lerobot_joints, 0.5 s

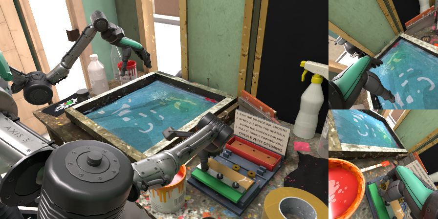R joints 53 67 -66 89 98 -43 -40, 509 -300 76, -1 1 -100, 67 74 0, 5, tips 16 33 123, 16 62 125, 7 43 65, -10 41 58, -21 41 52. L joints 38 7 -18 107 5 -99 20, 555 126 234, 0 0 -100, -100 0 0, 96, tips 15 12 123, 21 -106 124, 4 -106 125, -13 -107 122, -28 -104 102. Torso joints 259. Base. Camera 118 -705 597, 48 72 -51, 81 -58 -7
{"right_j1.pos": 53.1, "right_j2.pos": 66.5, "right_j3.pos": -66.2, "right_j4.pos": 89.3, "right_j5.pos": 98.1, "right_j6.pos": -42.7, "right_j7.pos": -39.6, "right_grip.pos": 5, "right_thumb_x.pos": 15.7, "right_thumb_y.pos": 32.7, "right_thumb_z.pos": 123.4, "right_index_x.pos": 15.7, "right_index_y.pos": 61.9, "right_index_z.pos": 124.9, "right_middle_x.pos": 6.8, "right_middle_y.pos": 43.4, "right_middle_z.pos": 64.7, "right_ring_x.pos": -9.8, "right_ring_y.pos": 41.1, "right_ring_z.pos": 57.6, "right_little_x.pos": -21.4, "right_little_y.pos": 40.5, "right_little_z.pos": 52.2, "left_j1.pos": 37.7, "left_j2.pos": 7.2, "left_j3.pos": -18.2, "left_j4.pos": 106.6, "left_j5.pos": 5.1, "left_j6.pos": -99.1, "left_j7.pos": 19.7, "left_grip.pos": 100, "left_thumb_x.pos": 15.0, "left_thumb_y.pos": 12.0, "left_thumb_z.pos": 123.1, "left_index_x.pos": 21.1, "left_index_y.pos": -105.7, "left_index_z.pos": 124.2, "left_middle_x.pos": 4.0, "left_middle_y.pos": -106.2, "left_middle_z.pos": 125.3, "left_ring_x.pos": -12.6, "left_ring_y.pos": -106.9, "left_ring_z.pos": 121.5, "left_little_x.pos": -28.1, "left_little_y.pos": -104.4, "left_little_z.pos": 102.2, "t1.pos": 259.3, "forward.pos": 0.0, "left.pos": 0.0, "turn_left.pos": 0.0}

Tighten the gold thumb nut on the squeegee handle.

{"right_j1.pos": 50.1, "right_j2.pos": 69.4, "right_j3.pos": -67.3, "right_j4.pos": 104.4, "right_j5.pos": 46.2, "right_j6.pos": -43.0, "right_j7.pos": 41.4, "right_grip.pos": 0, "right_thumb_x.pos": 16.5, "right_thumb_y.pos": 45.5, "right_thumb_z.pos": 119.5, "right_index_x.pos": 18.0, "right_index_y.pos": 47.4, "right_index_z.pos": 119.9, "right_middle_x.pos": 6.8, "right_middle_y.pos": 44.4, "right_middle_z.pos": 62.7, "right_ring_x.pos": -10.7, "right_ring_y.pos": 42.4, "right_ring_z.pos": 56.1, "right_little_x.pos": -21.4, "right_little_y.pos": 41.5, "right_little_z.pos": 51.2, "left_j1.pos": 37.7, "left_j2.pos": 7.1, "left_j3.pos": -18.3, "left_j4.pos": 106.6, "left_j5.pos": 5.0, "left_j6.pos": -99.2, "left_j7.pos": 19.8, "left_grip.pos": 100, "left_thumb_x.pos": 15.0, "left_thumb_y.pos": 12.0, "left_thumb_z.pos": 123.1, "left_index_x.pos": 21.1, "left_index_y.pos": -105.7, "left_index_z.pos": 124.2, "left_middle_x.pos": 4.0, "left_middle_y.pos": -106.2, "left_middle_z.pos": 125.3, "left_ring_x.pos": -12.6, "left_ring_y.pos": -106.9, "left_ring_z.pos": 121.5, "left_little_x.pos": -28.1, "left_little_y.pos": -104.4, "left_little_z.pos": 102.2, "t1.pos": 259.3, "forward.pos": -0.1, "left.pos": -0.1, "turn_left.pos": 0.0}
